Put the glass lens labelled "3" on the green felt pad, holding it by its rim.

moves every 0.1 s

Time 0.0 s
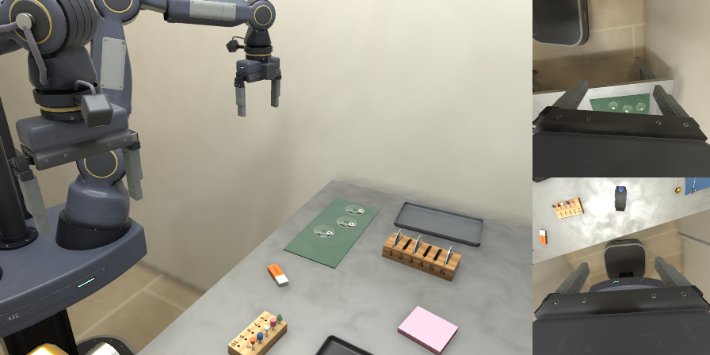C525 R443564364500600500430500429110e366510373 L495573510500600500570500571110e421506486

R498499500 L498499500
L503500496499496499500
L510502491498491498500
L518505484497485497500
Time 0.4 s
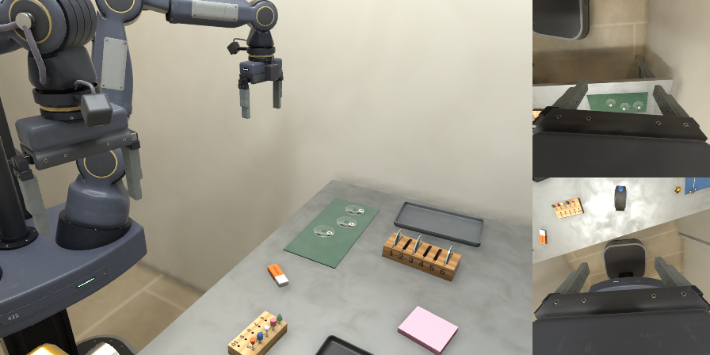C525 R443564364500600500430500429110e366510373 L497574508501600499566500576110e422506486

L524508479497479496494
L529510475495474495500
L533510472493471495495
L534511471492470495500
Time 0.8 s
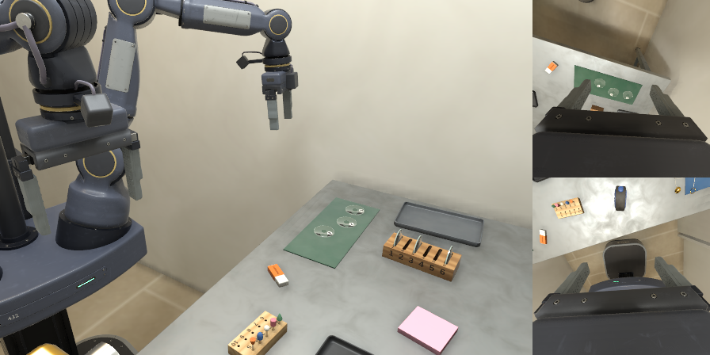C525 R443564364500600500430500429110e366510373 L511579497510599492530504595099e428508487

L534511471492470496494
L533511472491469496500
L533512472490469496493
L531512474489470497500
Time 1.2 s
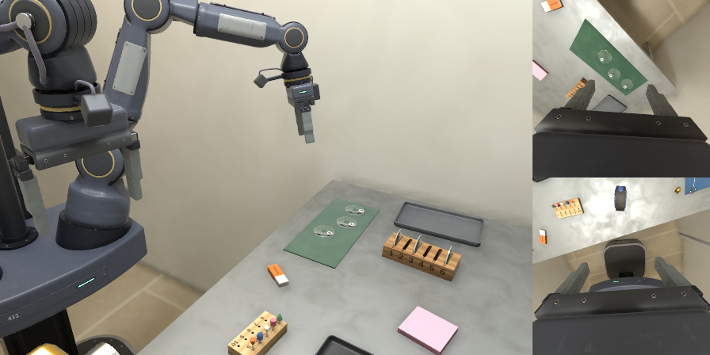C525 R443564364500600500430500429110e366510373 L526584485519597486486517598086e437510486

L531512474488470498493
L530512475488471498500
L530512475487471498493
L529512476486471499500
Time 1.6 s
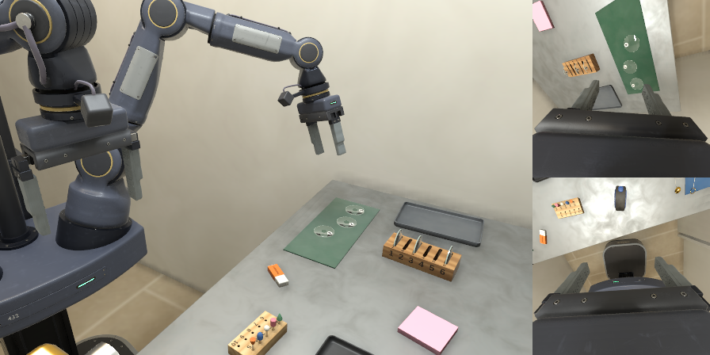C525 R443564364500600500430500429110e366510373 L539590474529593478448534578072e446514485

L528512476486471500494
L526512478486472500500
L527512478484472500496
L526513479483472501500
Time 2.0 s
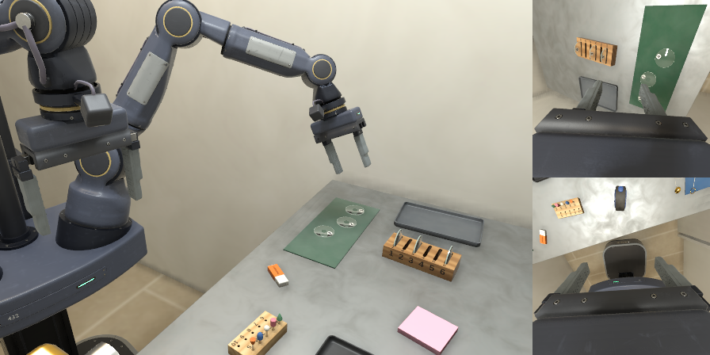C525 R443564364500600500430500429110e365510373 L551596464538588472422547542062e454518482

L525513479483473502497
L524513479482473502500
L524513480481473503500
L522514480481474503500
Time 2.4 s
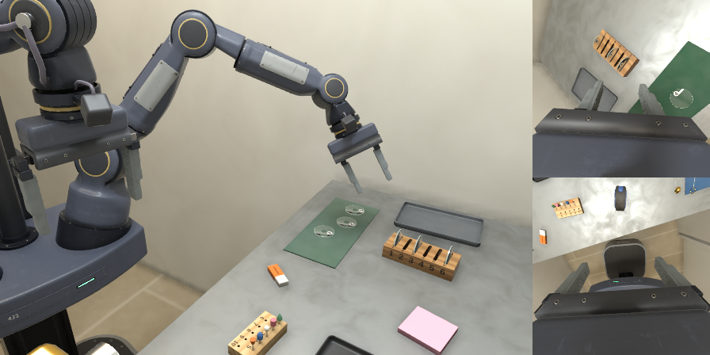C525 R443564364500600500430500429110e365510373 L562602456546582466412547495059e462523479

L521513481481476503500
L520513483480476504500
L520514484480476505500
L520514483479477505500
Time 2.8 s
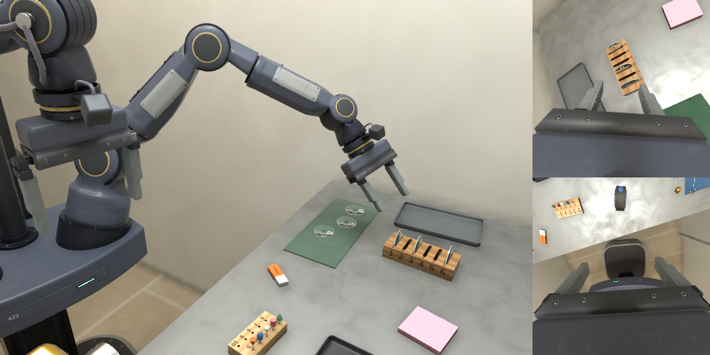C525 R443564364500600500430500429110e365510373 L572608448554575461419533452059e469529476

L519513484479478505500
L516513486479480505500
L514511487481482504500
L511509491484486504500
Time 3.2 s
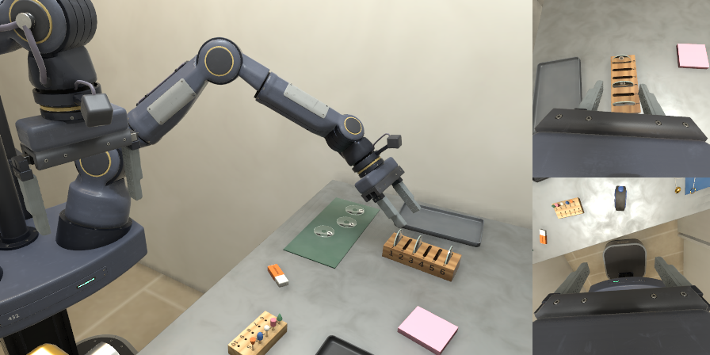C525 R443564364500600500430500429110e365510373 L579614442560567456435509425059e475535475

L508507493488490503500
L504504495492493502500
hold
L499498500
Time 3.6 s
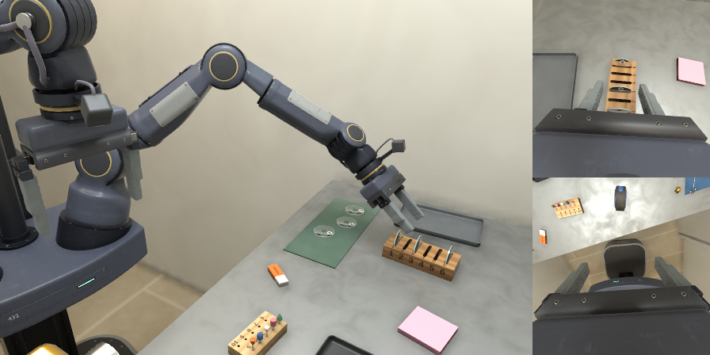C525 R443564364500600500430500429110e365510373 L581616440562564455441500419059e477538475

hold
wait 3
L498498500
L497497500
hold
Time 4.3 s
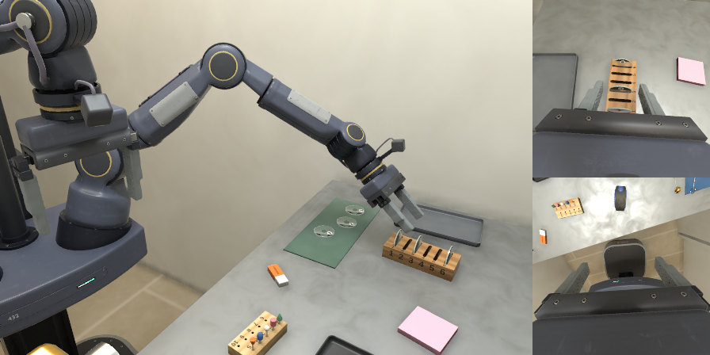C525 R443564364500600500430500429110e365510373 L580616441562564455441500419059e477538475

hold
L499499500
L500500500
L502503498
L504508495
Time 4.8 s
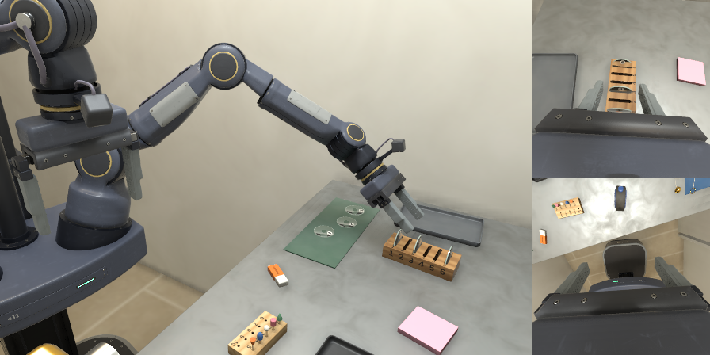C525 R443564364500600500430500429110e365510373 L581616440562564455441500419059e477539475

L506514493
L507518493
L506516495
L503512497
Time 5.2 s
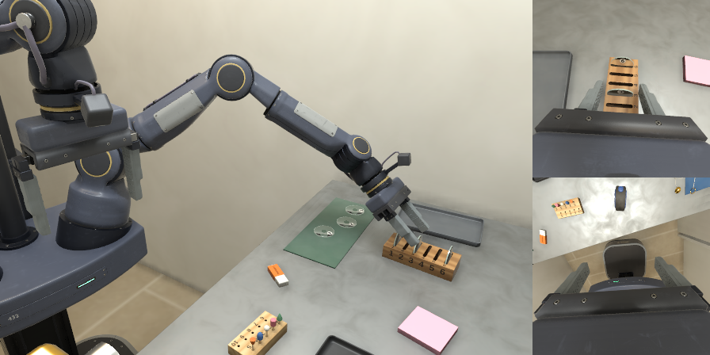C525 R443564364500600500430500429110e365510373 L584623438562564455441500419059e481544473

L500509499e505509504
L499507499
L499504499
L499502500
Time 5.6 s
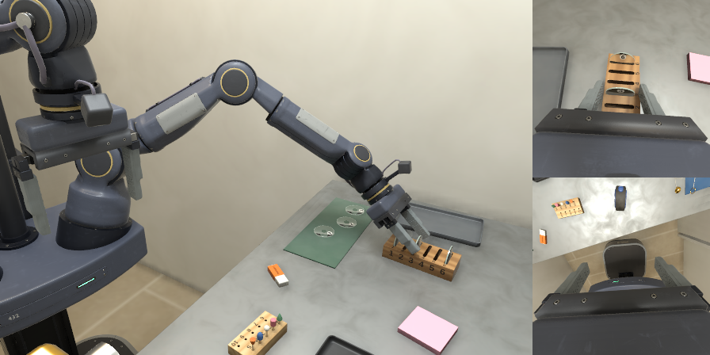C525 R443564364500600500430500429110e365510373 L584627437562564455441500419059e483547475

hold
hold
L499498500500500500497
hold
hold
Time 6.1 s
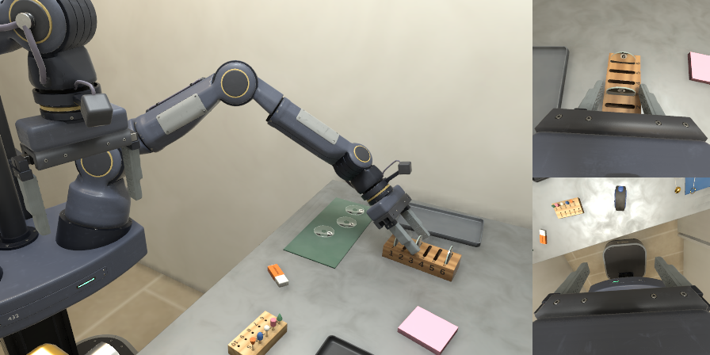C525 R443564364500600500430500429110e365510373 L585627437562564455441500419056e483547475

L499499500500500500497
hold
L499499500500500500497
hold
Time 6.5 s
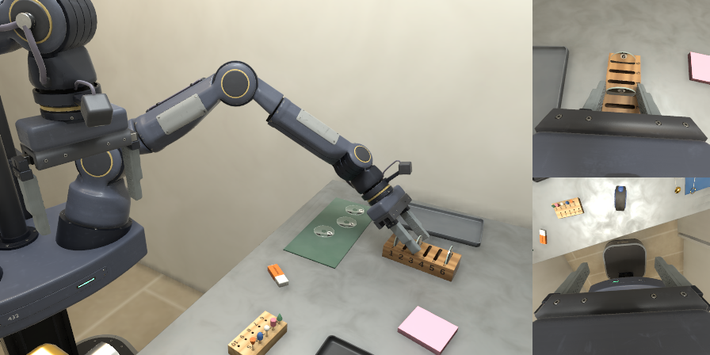C525 R443564364500600500430500429110e365510373 L585627437562564455441500419050e483547474

L498498500500500500497
hold
hold
L499499500
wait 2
L499498500
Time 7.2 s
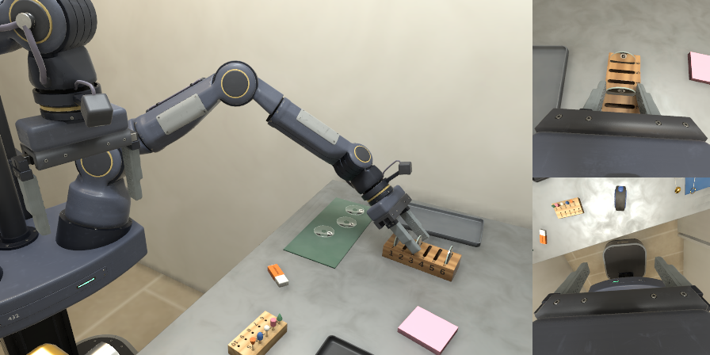C525 R443564364500600500430500429110e365510373 L585627437561565455441500419049e483547474

L499493500
L498488500
L498482500
L498477500
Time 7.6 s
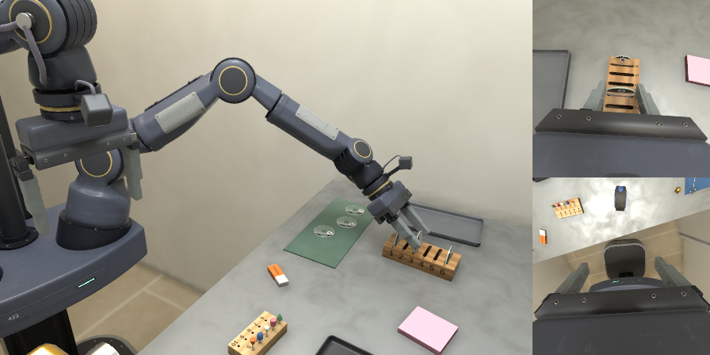C525 R443564364500600500430500429110e365510373 L584623437562565455441500419049e481545474

L495473500502500502500
L490473501504500504500
L482476502507501509500
L474482504509501513500
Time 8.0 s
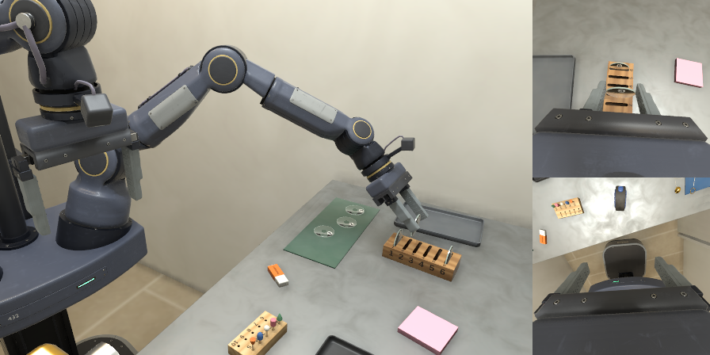C525 R443564364500600500430500429110e365510373 L581613438557571458440500420049e477537468

L470489505511500515500
L468494506512499515500
L467498507512500515500
L465500507512500515500
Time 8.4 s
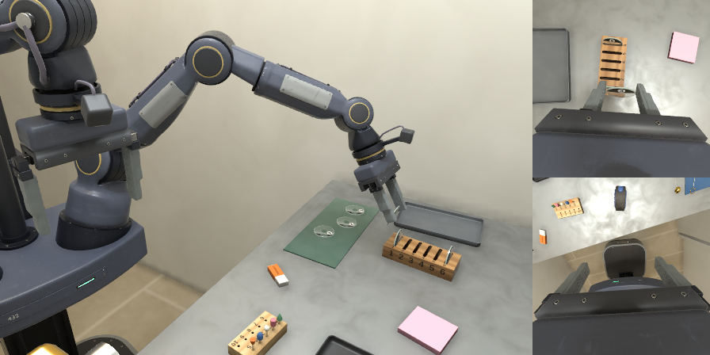C525 R443564364500600500430500429110e365510373 L568610440540587471440500420049e471531460

L464504507511500515500
L462506506511500516500
L460509506512500516500
L458513506512500515500
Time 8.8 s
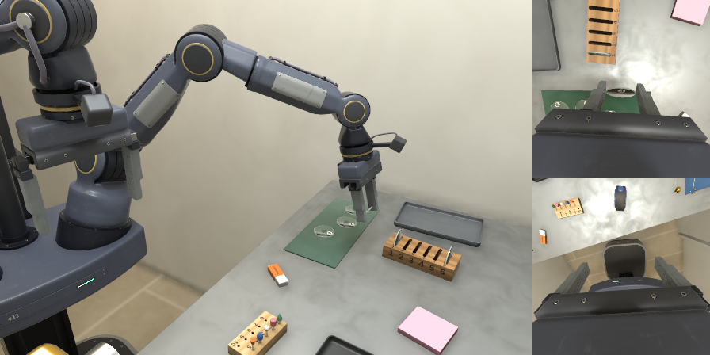C525 R443564364500600500430500429110e365510373 L553613443520597486441500420049e468528455

L457521507511500515500
L457527507509500514500
L466529505506500509500
L478525503503500504500
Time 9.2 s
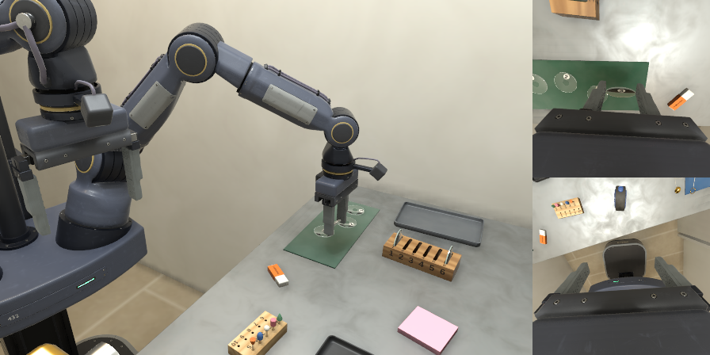C525 R443564364500600500430500429110e365510373 L538622445503600498441500419049e466527450

L487521501
L492516500
L496508500
hold
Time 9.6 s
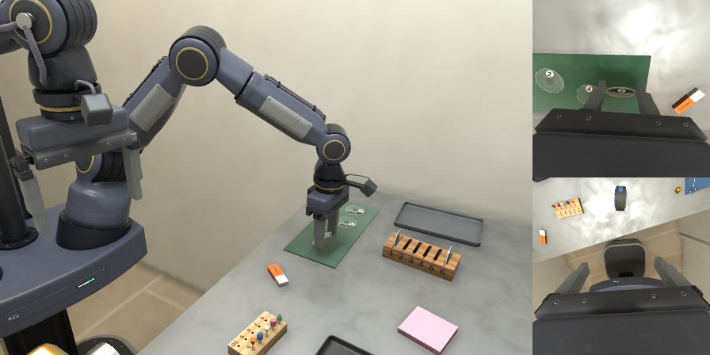C525 R443564364500600500430500429110e365510373 L533631446501600500441500420049e467529449

hold
L500503500501500500500
L500508500501500501500
R499500500 L501509499
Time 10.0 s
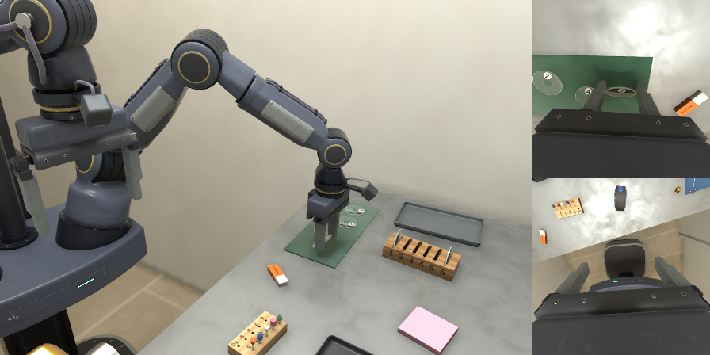C525 R443564364500600500430500429110e365510373 L534632446500600501441500420049e468530448

L501507498
L501506498
L501506498
L500505499
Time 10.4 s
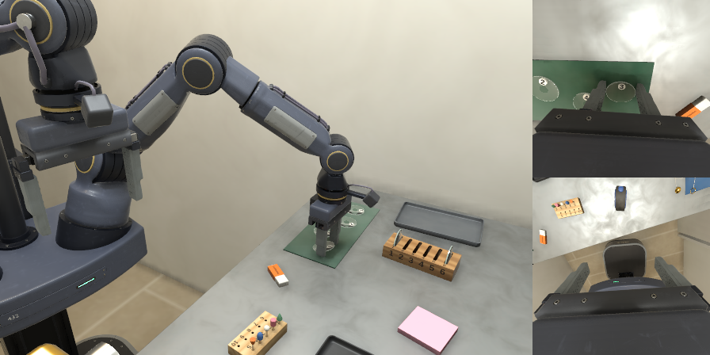C525 R443564364500600500430500429110e365510373 L535636445499600501441500420050e470532447

hold
L499500500
hold
hold
